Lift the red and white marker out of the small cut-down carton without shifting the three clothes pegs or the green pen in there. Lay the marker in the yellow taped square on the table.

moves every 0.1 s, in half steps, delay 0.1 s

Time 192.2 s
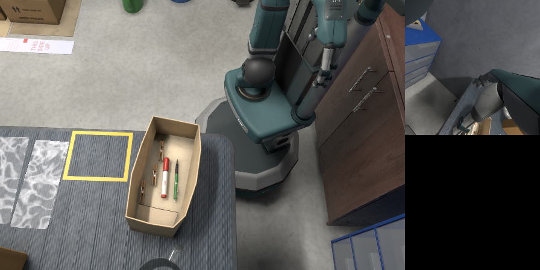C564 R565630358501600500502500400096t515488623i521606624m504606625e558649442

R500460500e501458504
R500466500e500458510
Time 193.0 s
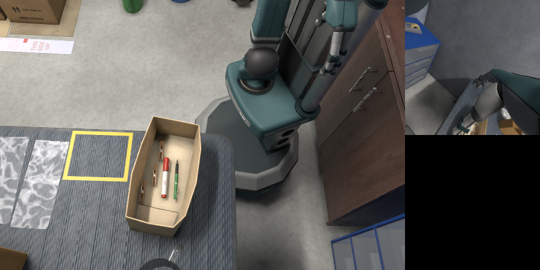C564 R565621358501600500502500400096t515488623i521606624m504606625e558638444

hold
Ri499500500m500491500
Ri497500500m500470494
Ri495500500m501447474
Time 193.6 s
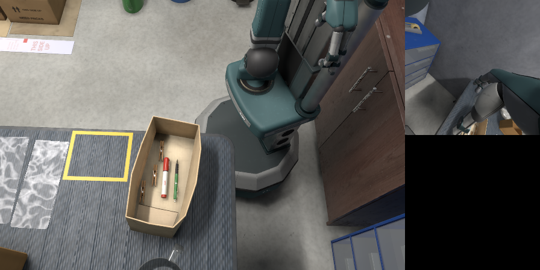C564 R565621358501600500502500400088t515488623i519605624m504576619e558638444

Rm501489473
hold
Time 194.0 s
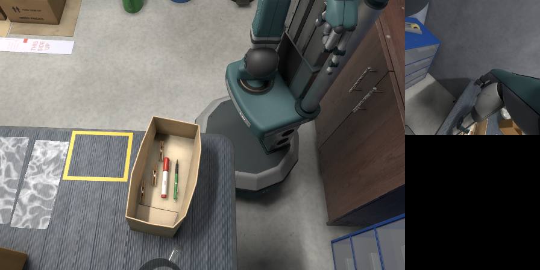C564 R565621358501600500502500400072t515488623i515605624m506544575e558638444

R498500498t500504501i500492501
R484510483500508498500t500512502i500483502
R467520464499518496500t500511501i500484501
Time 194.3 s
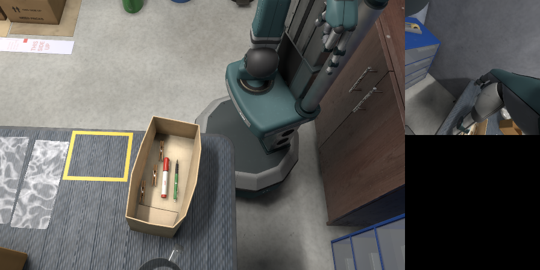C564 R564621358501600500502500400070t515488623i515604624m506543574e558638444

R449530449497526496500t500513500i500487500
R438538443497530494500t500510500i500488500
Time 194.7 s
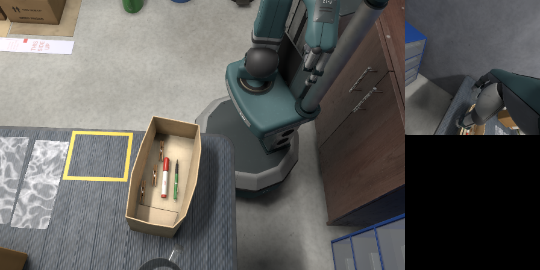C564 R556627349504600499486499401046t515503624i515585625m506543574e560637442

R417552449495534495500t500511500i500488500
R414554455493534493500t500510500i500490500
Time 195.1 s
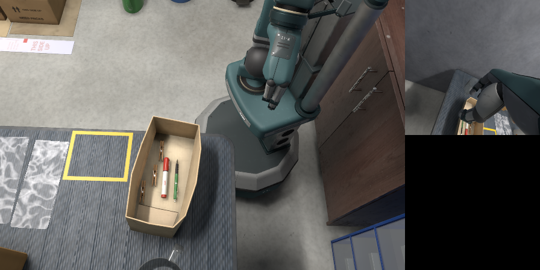C564 R542636339508600495465498406027t515515625i515572625m506543574e562637440

R411566472493532493500t500501499i500497499
R412568476493532493500t501511497i502485496m500500498
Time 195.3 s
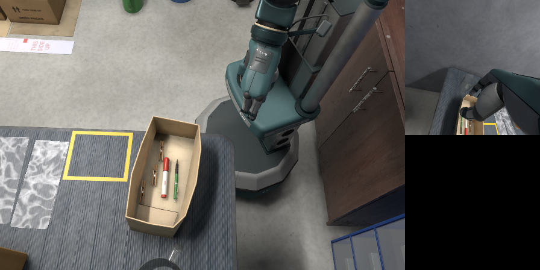C564 R534642335510599492454497411020t515520625i516568625m506543574e563637439

R415570484491532494500t500502500i500498500m500501500
R416574488490532492500t501514497i501489497m500500499
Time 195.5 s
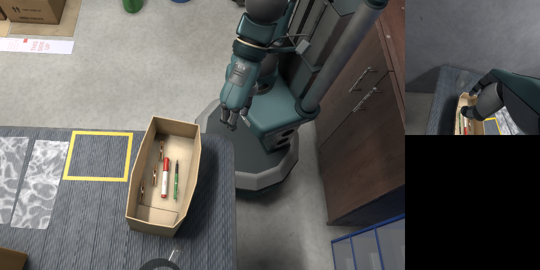C564 R523651331512598487442497419015t515524624i516564624m506543574e563637438

R419578493490532492500t499499501i498507502m500500501
R422582497488532492500t499499501i499506501m500500501
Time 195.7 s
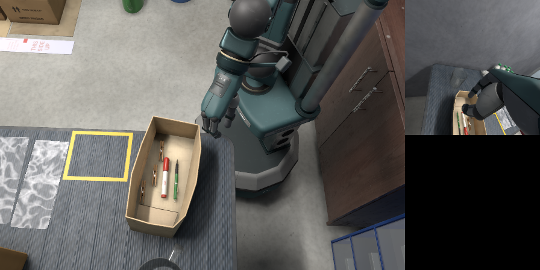C564 R515659329513598483433496426009t516528623i516560624m506544573e564637437

R427584502488530492500
R432586507488530492500
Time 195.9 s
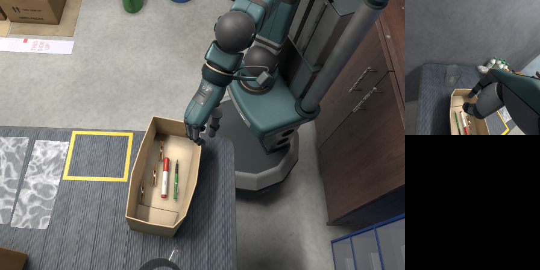C564 R507667328514596478424496435009t515530624i516563625m506544574e564637436

R435590510488528492500
R439594514488528492500
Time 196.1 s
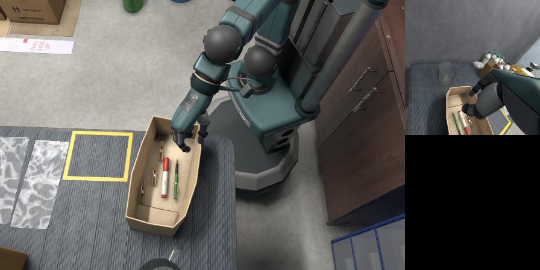C564 R502674328514595474419496441012t515528624i515566625m506544574e564637435

R446596516488528492500
R451598520487526494500
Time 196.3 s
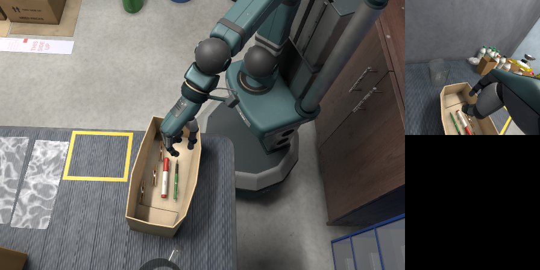C564 R495686329514593467412496452013t515527624i515566625m506544574e564636434

R457600520487524494500
R463602521489522494500
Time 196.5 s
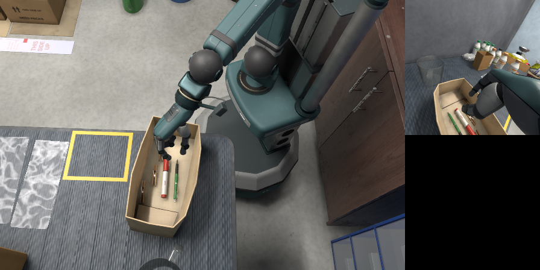C564 R490696330513591461408497461013t515527624i515566625m506544574e563636433

R469602520491520494500
R476602521491518494500
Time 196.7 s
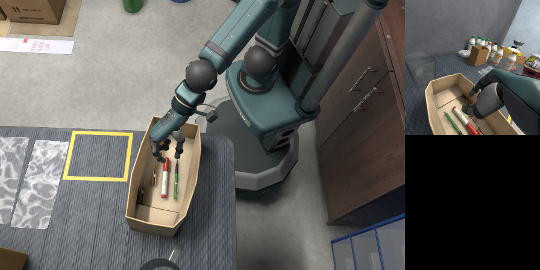C564 R487704331512589457406497467013t515527624i515566625m506544574e562636430

R483598518491516496500
R488588512493512497500
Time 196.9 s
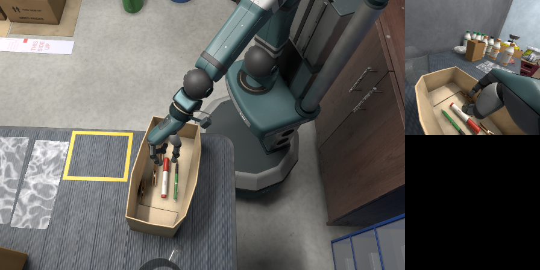C564 R484714333512588453404499473013t515527624i515566625m506544574e559636427

R493572507496506499500
R497556505
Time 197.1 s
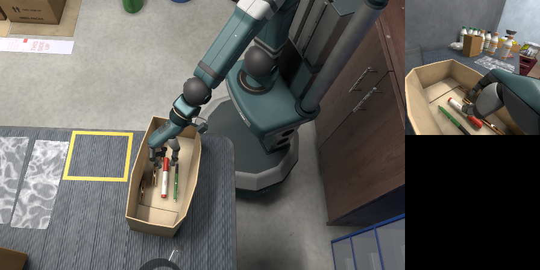C564 R483725334511586450402499478013t515527624i515566625m506544574e556636424

R498532502
hold
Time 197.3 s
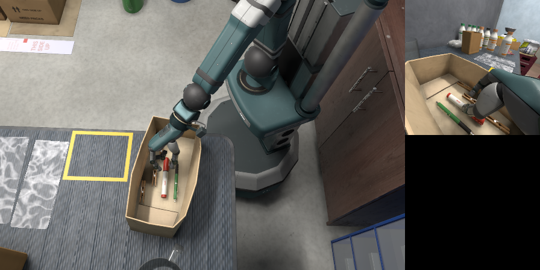C564 R482733335510585449402499480013t515527624i515566625m506544574e553636421

hold
hold
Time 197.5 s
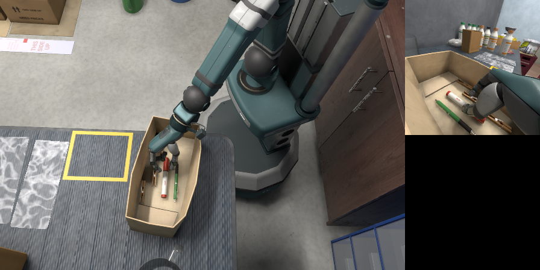C564 R482734335510585449402499480013t515527624i515566625m506544574e552636420

R498510500
R498520498
R497526496500502498500
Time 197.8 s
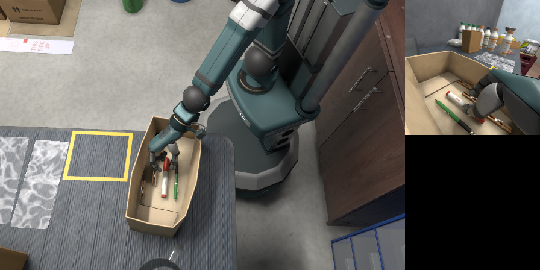C564 R482734335510585449402499480013t515527624i515566625m506544574e552637420

R497526496
R498524498
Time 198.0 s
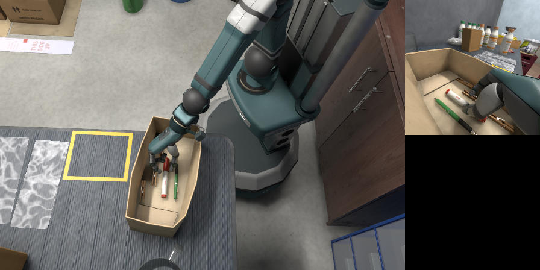C564 R482738335510585449402500481013t515527624i515566625m506544574e550637418

R500524500
R500520500
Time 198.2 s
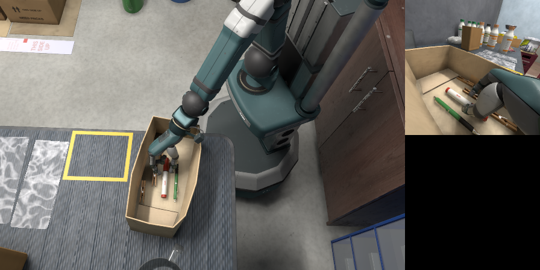C564 R481740334510585448402500481013t515527624i515566625m506544574e548637416

R500516500
R500510500
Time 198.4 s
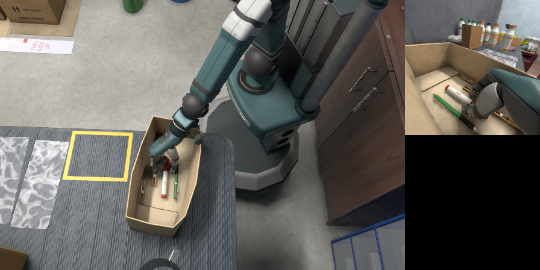C564 R481743334510585448402500481013t515527624i515566625m506544574e547638415

hold
hold
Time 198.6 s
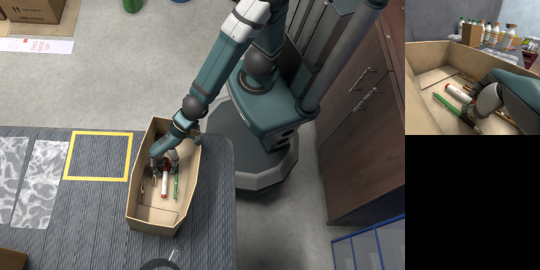C564 R481744334510585448402500481013t515527624i515566625m506544574e546638414

hold
Rt500506500i500496500
R502500500
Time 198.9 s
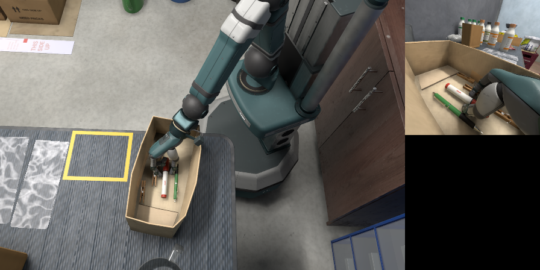C564 R481744334510585448402500481012t515528624i515566625m506544574e546638414

R504500499t500506500i500496500
Rt500505500i500496500
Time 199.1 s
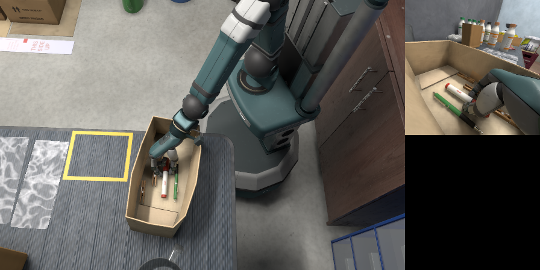C564 R481744334510585448402500481008t515531625i515564625m506544574e546638414

R502500502500500500500t500505500i500496500
Rt500502499i500498499
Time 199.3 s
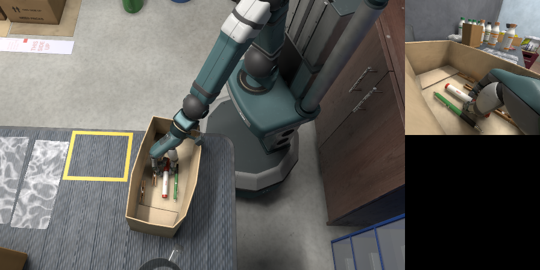C564 R482744334510585448402500481005t515534625i515562626m506544574e546638414

Rt500502499i500497499m500500498
R500498500m500500497
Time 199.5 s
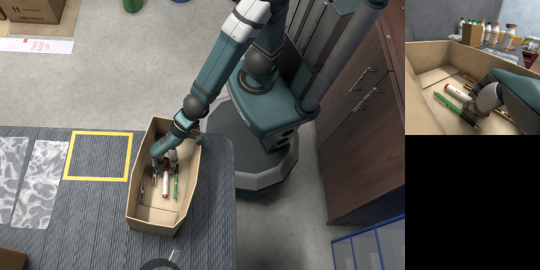C564 R482744334510585448402500481004t515534625i515562625m506544574e547638414

R500490500t500504499i500496499
R502480500m500500497
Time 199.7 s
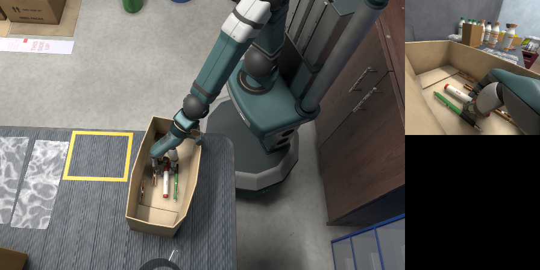C564 R482744334510585448402500481004t515534624i515562625m506544572e547638415

R502470500
R502464500
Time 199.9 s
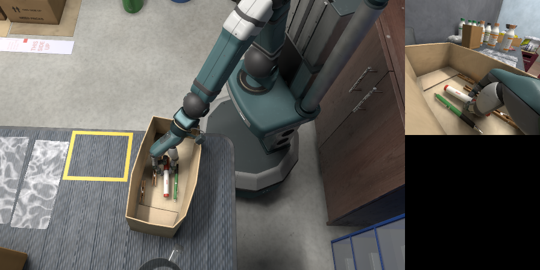C564 R482741334511585448402500481004t515534624i515562625m506544571e548637416

R500462500
R500464500
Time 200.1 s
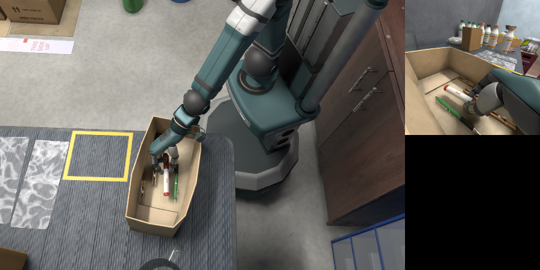C564 R482737334511585448402500481004t515534624i515562625m506544570e550637418

R500478500
hold
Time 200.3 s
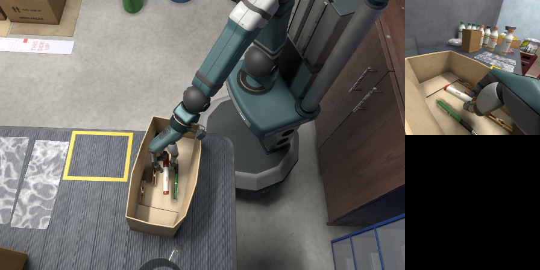C564 R482734334510585448402500481004t515534624i515562625m506544570e552637420

R500498498
hold
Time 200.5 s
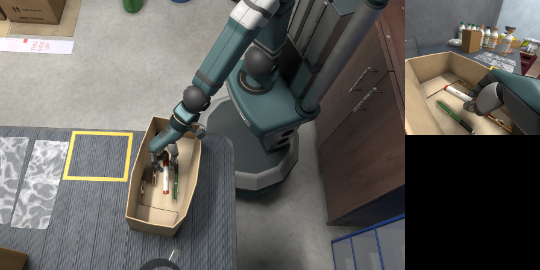C564 R482733334511585448402500481004t515534624i515562625m506544570e552636421

R500494500
R500474500
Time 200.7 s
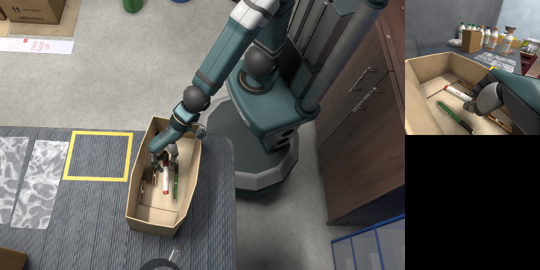C564 R482733334511585448402500481004t515534624i515562625m506544570e552636421

R498450500
R491428504
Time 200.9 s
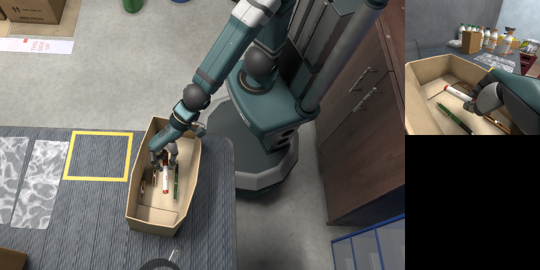C564 R482730334511585448402500481004t515534624i515562625m506544570e554636422

R477420508500504500500
R454426517500510500500
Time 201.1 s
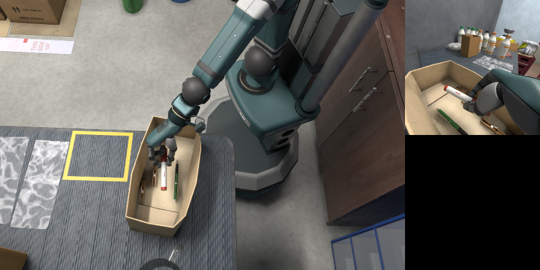C564 R481724334510585448402500481004t515534624i515562625m506544570e556636425

R429440524500516500500
R412460529500518500500
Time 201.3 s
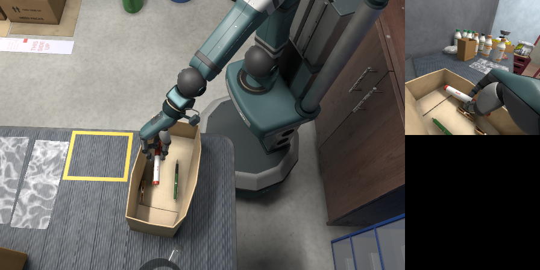C564 R475714337508585448401500486004t515534624i515562625m506544570e558636427

R402478533500520500500
R399492536500520500500
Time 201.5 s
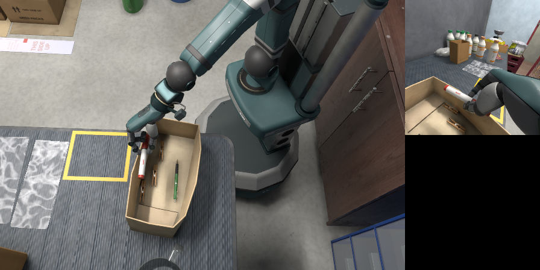C564 R466711339504585447400500492004t515534624i515562625m506544570e557636425

R397502536500520500500
R397512536500518500500
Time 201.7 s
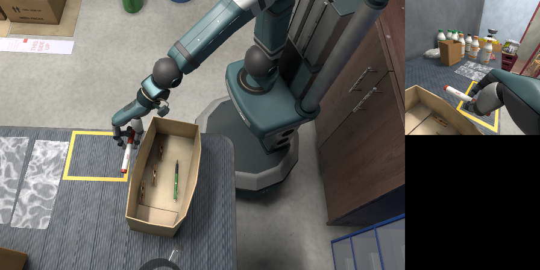C564 R455710343501585447400501500004t515534624i515562625m506544570e553636423

R399522536500516502500
R407540534500516502500
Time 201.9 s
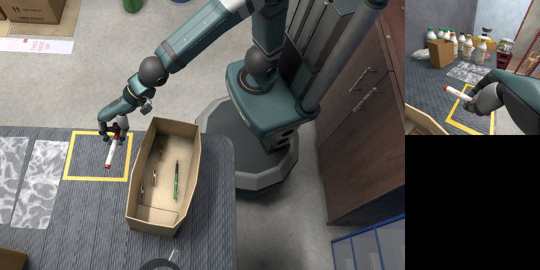C564 R445711346498585448400501506004t515534624i515562625m506544570e547637419

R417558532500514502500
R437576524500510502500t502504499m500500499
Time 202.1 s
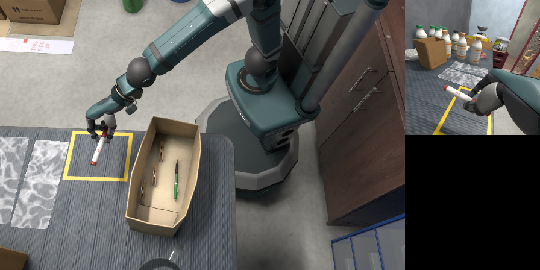C564 R436716349495585448401501511004t515534624i515562625m506544570e540639417

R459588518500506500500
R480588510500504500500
